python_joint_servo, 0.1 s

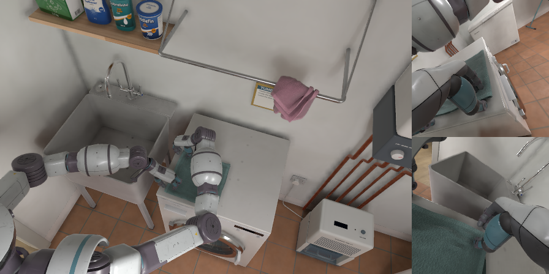R joints 49 43 -25 72 81 -77 -62, 737 -405 872, 0 0 -100, 44 90 0, 33, tips 22 32 153, 30 85 155, 6 86 154. L joints 78 4 -90 81 82 -46 -26, 539 -346 873, -1 -8 -100, 13 99 -8, 34, tips 21 -31 153, 30 -85 155, 6 -85 155. Torso joints 538. Camera -98 -508 2265, 56 -1 -83, 3 -100 4
right.servo_j([0.857, 0.752, -0.433, 1.253, 1.416, -1.339, -1.080])
right.gripper.move(0.033)
right.move_thumb(0.022, 0.032, 0.153)
right.move_index(0.030, 0.085, 0.155)
right.move_middle(0.006, 0.086, 0.154)
left.servo_j([1.355, 0.063, -1.567, 1.417, 1.424, -0.803, -0.458])
left.gripper.move(0.034)
left.move_thumb(0.021, -0.031, 0.153)
left.move_index(0.030, -0.085, 0.155)
left.move_middle(0.006, -0.085, 0.155)
torso.move(0.538)

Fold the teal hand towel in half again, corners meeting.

right.servo_j([0.858, 0.742, -0.434, 1.227, 1.418, -1.333, -1.102])
right.gripper.move(0.034)
right.move_thumb(0.021, 0.031, 0.153)
right.move_index(0.030, 0.084, 0.154)
left.servo_j([1.348, 0.054, -1.569, 1.397, 1.426, -0.801, -0.471])
left.move_thumb(0.021, -0.030, 0.153)
left.move_index(0.030, -0.086, 0.155)
left.move_middle(0.006, -0.086, 0.155)
torso.move(0.537)
